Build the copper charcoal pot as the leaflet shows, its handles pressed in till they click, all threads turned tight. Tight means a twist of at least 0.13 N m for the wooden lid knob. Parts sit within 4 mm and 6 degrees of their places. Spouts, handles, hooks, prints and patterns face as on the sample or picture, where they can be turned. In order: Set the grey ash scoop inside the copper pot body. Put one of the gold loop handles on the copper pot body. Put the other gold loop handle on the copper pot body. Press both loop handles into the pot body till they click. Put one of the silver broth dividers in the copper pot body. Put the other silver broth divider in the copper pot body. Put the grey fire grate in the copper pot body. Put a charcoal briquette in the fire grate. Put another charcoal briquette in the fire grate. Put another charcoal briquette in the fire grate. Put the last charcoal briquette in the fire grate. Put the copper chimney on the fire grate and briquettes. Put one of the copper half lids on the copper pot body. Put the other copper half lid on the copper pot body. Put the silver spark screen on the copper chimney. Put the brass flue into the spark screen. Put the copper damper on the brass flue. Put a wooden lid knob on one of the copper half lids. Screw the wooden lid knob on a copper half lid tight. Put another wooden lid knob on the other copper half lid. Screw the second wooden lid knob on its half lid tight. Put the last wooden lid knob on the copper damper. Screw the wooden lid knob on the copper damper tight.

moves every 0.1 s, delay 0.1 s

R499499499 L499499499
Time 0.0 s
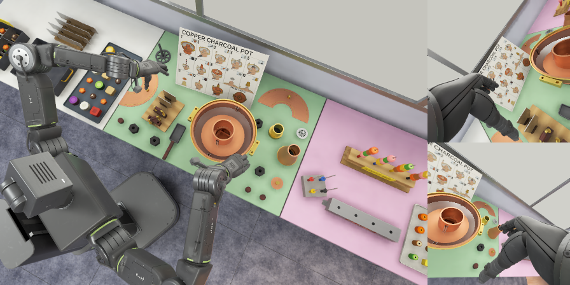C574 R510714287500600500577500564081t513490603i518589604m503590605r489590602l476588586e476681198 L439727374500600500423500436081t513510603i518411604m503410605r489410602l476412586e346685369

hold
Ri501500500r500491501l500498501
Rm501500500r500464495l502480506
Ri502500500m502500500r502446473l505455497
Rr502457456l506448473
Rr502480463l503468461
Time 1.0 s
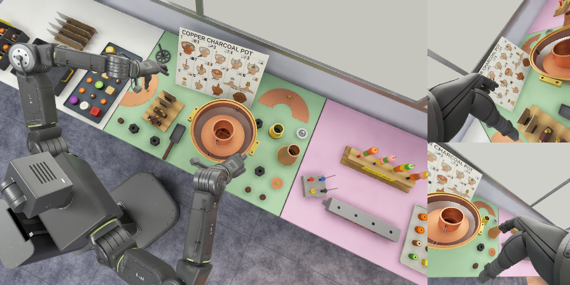C574 R510714287500600500577500564081t513489603i520589604m505590605r491533559l482532553e476681198 L439727374500600500423500436081t513510603i518411604m503410605r489410602l476412586e346685369

R487513506499494499500t500511501i500486501m500488500
R476525511498485497500t500511501i500486501m500488500
R466535517496476496500t500512500i500488500m500488500e511515504
R458543520495468494500t500512500i500489500m500488500 L499500500
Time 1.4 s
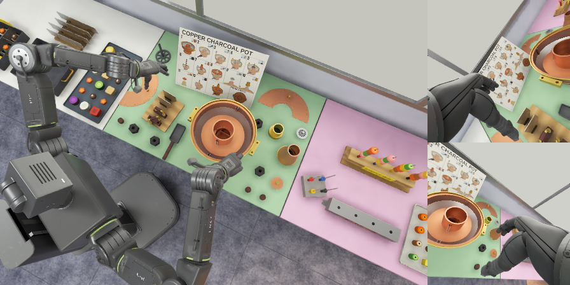C574 R507718288501600499573500568066t513499605i520576606m505579605r491533556l482532550e476682198 L439727374500600500423500436081t513510603i518411604m503410605r489410602l476412586e346685369

R453548522495463493500t500512500i500490500m500488500
R451550523496461492500t500513500i500495500m500488500
R450550523497461492500i500494500m500495500
R451550522498461491500t500503500m500495500
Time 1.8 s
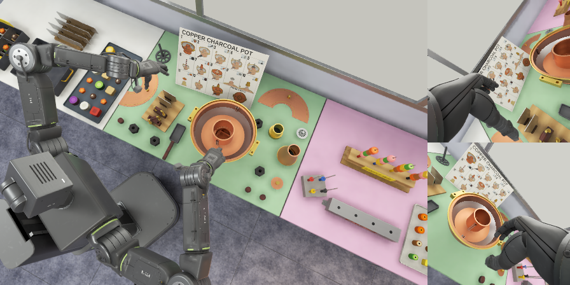C574 R491735296512599495537500593036t513515605i520564606m505563605r491533555l482532550e481688202 L439727374500600500423500436081t513510603i518411604m503410605r489410602l476412586e346685369

R451550522499461491500i500499500m500499500e512511524
R451551522500460491500t501509498i500494499m500493498r500500499l500500499e512511529
R451551522501460491500t500502500i500499500m500498500r500501500l500501500e511511533
R451551522502460491500t500509498i500495499m500496499r500500499l500500499
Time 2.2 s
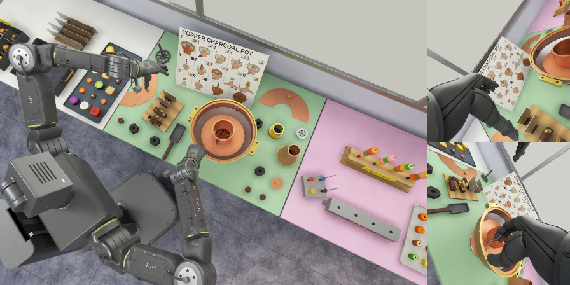C574 R478749303522598500500500600030t513518604i520560605m505560605r491533555l482533550e484691208 L439727374500600500423500436081t513510603i518411604m503410605r489410602l476412586e346685369

R452552521503461492500t499497501i500502500m500502501r500500501l500500501
R452552521504461492500
R453552521505461493500
R453552521506460493500
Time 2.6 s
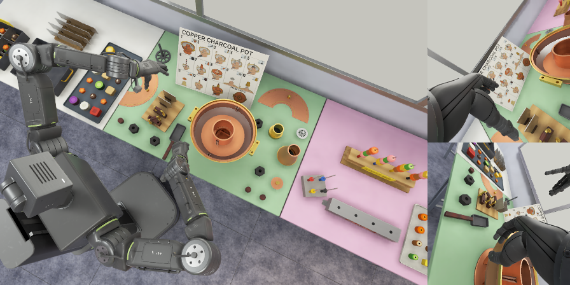C574 R463766311529595513457501590026t512521604i520558605m505559605r492534556l482533550e488696220 L439727374500600500423500436081t513510603i518411604m503410605r489410602l476412586e346685369

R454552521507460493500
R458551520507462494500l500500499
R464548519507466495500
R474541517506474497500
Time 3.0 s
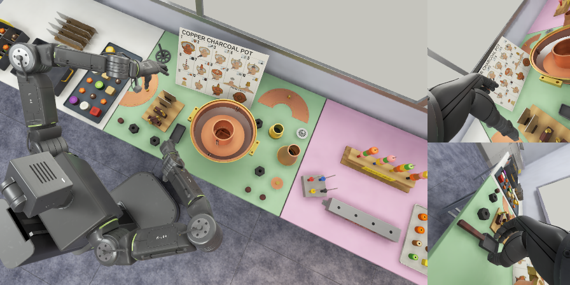C574 R446785319525591534419501559028t512519605i520559605m505560605r492534556l482533550e489707240 L439727374500600500423500436081t513510603i518411604m503410605r489410602l476412586e346685369

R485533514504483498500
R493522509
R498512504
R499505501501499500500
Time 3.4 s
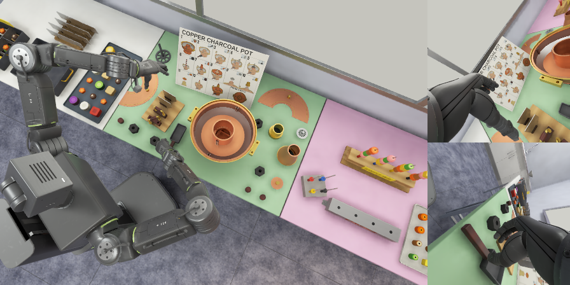C574 R441795324520589542409500542028t512519605i520559605m505560605r492534556l482533550e487711248 L439727374500600500423500436081t513510603i518411604m503410605r489410602l476412586e345685369

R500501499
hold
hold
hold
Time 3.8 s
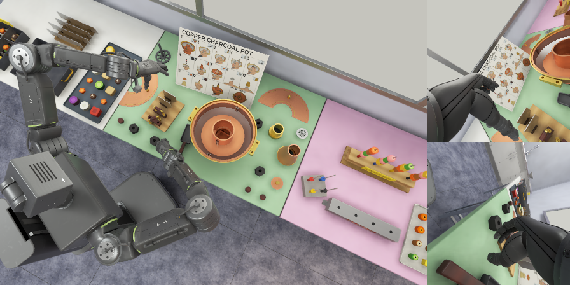C574 R441796324520588543409500542028t512519605i520559605m505560605r492534556l482533550e487712248 L439727374500600500423500436081t513510603i518411604m503410605r489410602l476412586e345685369

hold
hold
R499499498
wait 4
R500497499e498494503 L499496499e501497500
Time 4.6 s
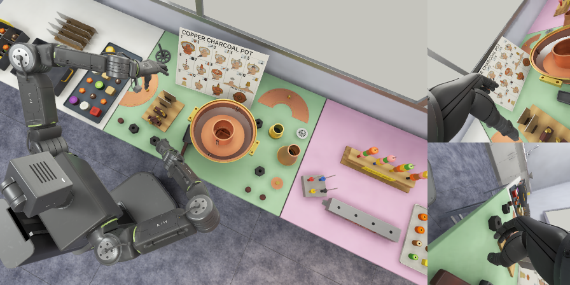C574 R441796324520588543409500542028t512519605i520559605m505560605r492534556l482533550e487712248 L439727374500600500423500436081t513510603i518411604m503410605r489410602l476412586e345685369

R500492499e498489503 L499492499e501492500
R499486499e499483503 L499485498e501486500
R499479499e499479502 L500480498e502480501
R499474499e499474502 L500474498e502475500
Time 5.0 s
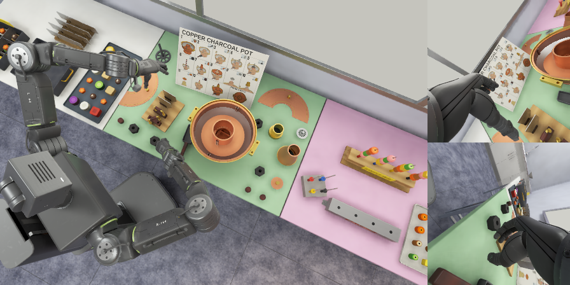C574 R441794324520588543409500542028t512519605i520559605m505560605r492534556l482533550e487709248 L439725374500600500423500436081t513510603i518411604m503410605r489410602l476412586e345683369

R499468499e499468501 L500469499e502472500
R500466499e498464502 L499465499e502471499
R499467499e498465502 L499466499e502472500
R499470499e499469502 L499469498e502472500
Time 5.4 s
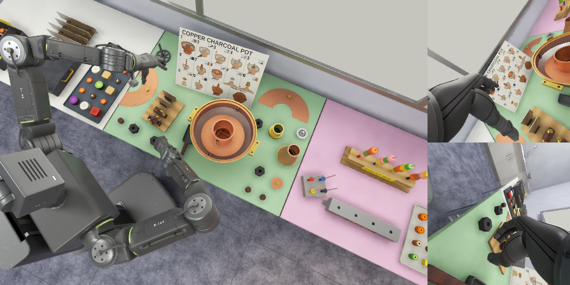C574 R441784324520588543409500542028t512519605i520559605m505560605r492534556l482533550e487700248 L439716374500600500423500436081t513510603i518411604m503410605r489410602l476412586e345675369

R499472499e499471502 L500471498e502472500
R499472499e499471501 L500472499e502472500
R500473499e499472501 L500473499e502473500
R499474498e500473501 L499474499e501474500
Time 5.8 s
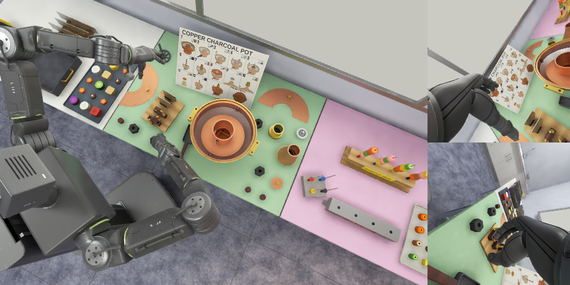C574 R441774324520588543409500542028t512519605i520559605m505560605r492534556l482533550e487688248 L439705374500600500423500436081t513510603i518411604m503410605r489410602l476412586e345663369

R499473499e499473501 L499473498e501474500
R499473499e499473501 L499473498e502474500
R500473499e499473501 L500473498e502474500
R500474498e499474501 L500474499e502475501
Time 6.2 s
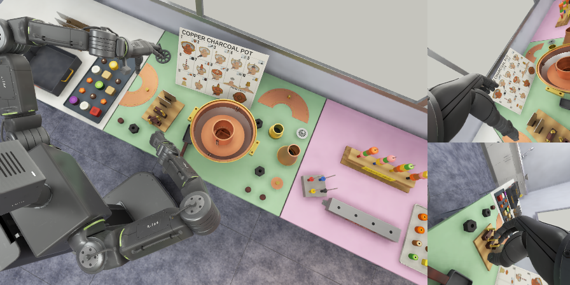C574 R441766324520588543409500542028t512519605i520559605m505560605r492534556l482533550e487681248 L439697374500600500423500436081t513510603i518411604m503410605r489410602l476412586e345657369

R500474498e499473502 L500473499e502474501
R499473499e499472502 L499472499e501473501
R499472499e499472502 L499472499e501472500
R499472499e499472502 L499472498e501473500
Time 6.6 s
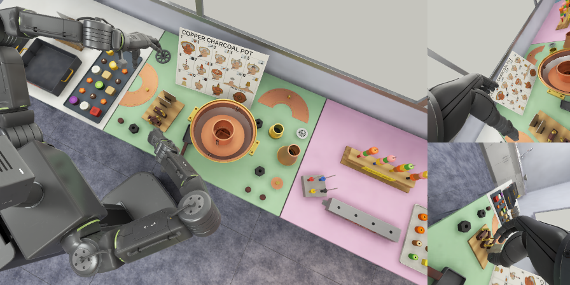C574 R441757324520588543409500542028t512519605i520559605m505560605r492534556l482533550e487673248 L439688374500600500423500436081t513510603i518411604m503410605r489410602l476412586e346648369

R499473499e499473501 L500473498e502474500
R499475499e499474502 L500474498e502475500
R499475498e499474502 L500475499e502475500
R499475498e499474502 L499475499e501475500
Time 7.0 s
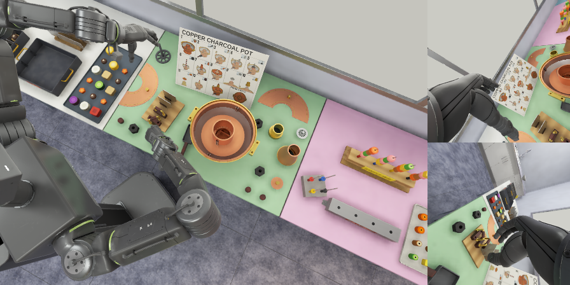C574 R441749324520588543409500542028t512519605i520559605m505560605r492534556l482533550e487664248 L439680374500600500423500436081t513510603i518411604m503410605r489410602l476412586e346639369

R499474498e499473501 L499474499e501475501
R499475499e500475502 L499475498e502475501
R499478499e501479502 L499478498e502475501
R500483499e501484502 L500483498e502479501
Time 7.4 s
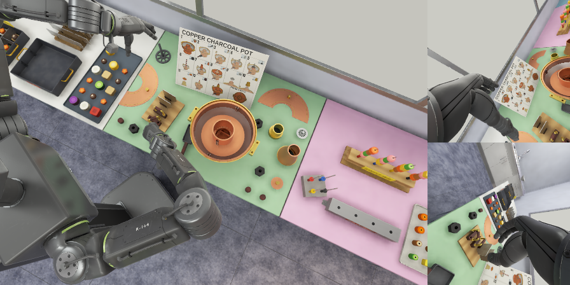C574 R441739324520588543409500542028t512519605i520559605m505560605r492534556l482533550e487654248 L439671374500600500423500436081t513510603i518411604m503410605r489410602l476412586e345629369

L500489498
hold
hold
L499498499
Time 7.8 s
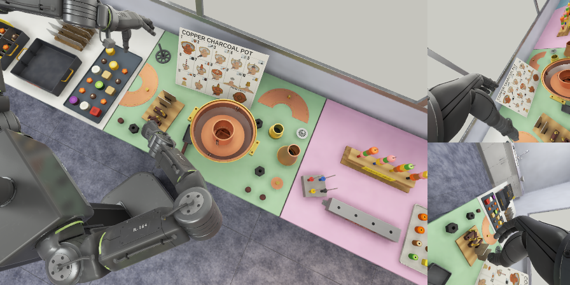C574 R441736324520588543409500542028t512519605i520559605m505560605r492534556l482533550e487652248 L439667374500600500423500436081t513510603i518411604m503410605r489410602l476412586e346626370

hold
hold
hold
hold
B505499500
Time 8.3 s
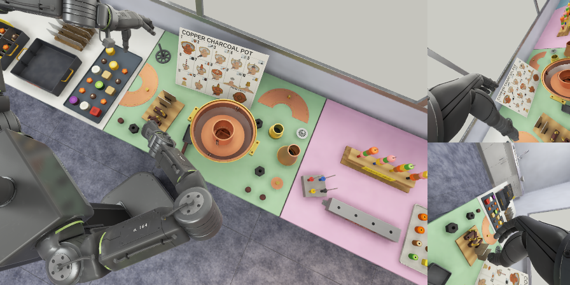C574 R441736324520588543409500542028t512519605i520559605m505560605r492534556l482533550e487652248 L439667374500600500423500436081t513510603i518411604m503410605r489410602l476412586e345626369

B514497499
B524495499
B532494499
B540493499
